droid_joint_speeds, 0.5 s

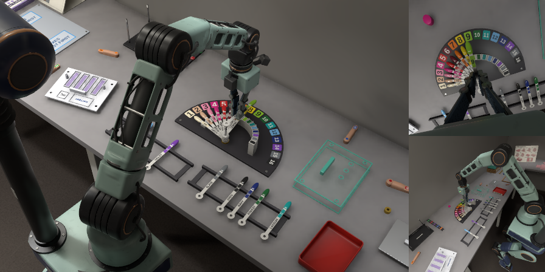R joints -16 36 -8 88 5 56 7, 569 103 105, 0 0 -100, 0 -100 0, 9. Torso joints 310. Base. Camera -277 -563 1238, 47 45 -76, 69 -72 0

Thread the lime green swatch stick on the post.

[0.01, 0.05, 0.01, 0.03, 0.01, -0.08, -0.01, 1.00, 0.000, 0.000, 0.000, 0.000]
